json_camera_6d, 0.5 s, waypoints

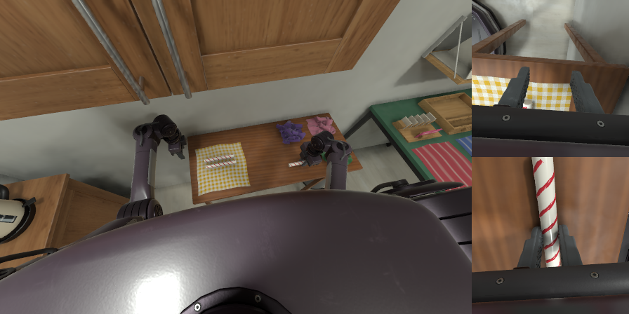R 354 27 831, 0 45 89, 22 87 -44, 20. L -268 -25 783, 0 45 89, -20 -88 44, 50. Base. Head -12 63. Camera 1529, 0 -45 -89
{"right": {"position": [0.354, 0.027, 0.831], "rotation": [0.976, -0.193, 0.098, 0.216, 0.872, -0.440], "gripper": 0.020}, "left": {"position": [-0.268, -0.025, 0.783], "rotation": [-0.979, 0.183, -0.089, -0.203, -0.875, 0.438], "gripper": 0.050}, "base": [0.000, 0.000, 0.000], "head": [-0.201, 1.099]}

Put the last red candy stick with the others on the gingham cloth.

{"right": {"position": [0.355, 0.027, 0.831], "rotation": [0.976, -0.192, 0.099, 0.216, 0.871, -0.442], "gripper": 0.016}, "left": {"position": [-0.268, -0.025, 0.783], "rotation": [-0.979, 0.184, -0.088, -0.204, -0.875, 0.438], "gripper": 0.050}, "base": [0.000, 0.000, 0.000], "head": [-0.203, 1.099]}
